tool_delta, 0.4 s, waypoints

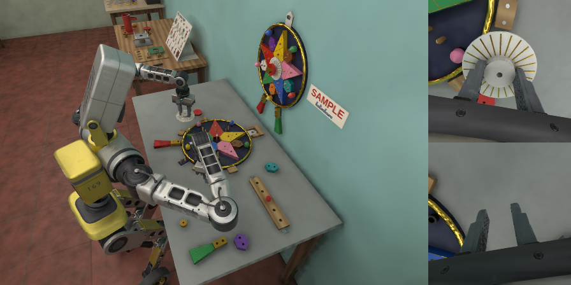R -23 826 632, 12 99 -5, -35 0 -94, 31. L -159 807 1046, -1 100 0, -93 -1 38, 39. Base. Camera 900, 0 70 71, 100 0 0

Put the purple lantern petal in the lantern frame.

R613609516491509550500 L537370499500500498490 B500500500
